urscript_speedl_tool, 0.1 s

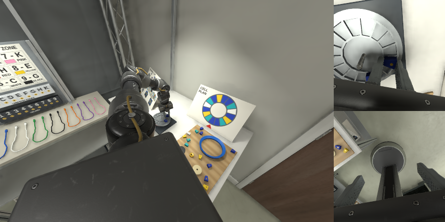R 268 387 -66, 0 100 0, 39 0 -92, 110. L 2 649 689, 12 99 4, 93 -13 35, 24. Base. Head 67 41. Camera 719, 0 66 75, 100 0 0

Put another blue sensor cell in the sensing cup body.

speedl(in_tool([0.000, 0.000, 0.000, 0.00, 0.00, 0.00]), a=5) # right
rq_move(0) # right
speedl(in_tool([-0.003, 0.014, 0.019, 0.47, 0.01, 0.05]), a=5) # left
rq_move(215) # left
set_base([0.000, 0.000, 0.00])
set_head([0.00, 0.00])
